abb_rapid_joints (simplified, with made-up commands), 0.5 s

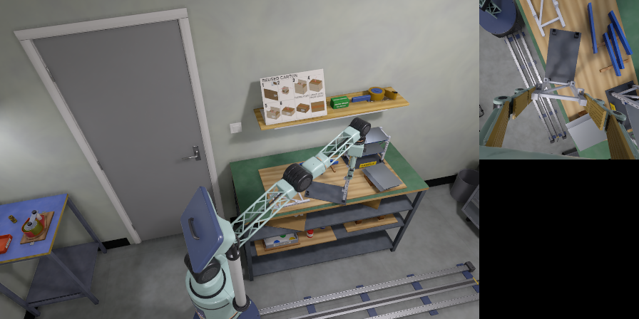R joints 8 -76 4 -1 -108 -126, -1041 150 271, -1 1 -100, -88 -47 0, 124. Torso joints 136. Base. Camera 322 739 1678, -46 -57 -68, -73 68 -8
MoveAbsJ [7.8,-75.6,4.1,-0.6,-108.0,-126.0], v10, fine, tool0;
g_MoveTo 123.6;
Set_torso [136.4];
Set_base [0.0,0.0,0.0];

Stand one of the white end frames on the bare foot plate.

MoveAbsJ [7.8,-76.3,5.2,-0.6,-108.4,-126.0], v80, fine, tool0;
g_MoveTo 113.9;
Set_torso [172.8];
Set_base [0.1,0.0,0.0];
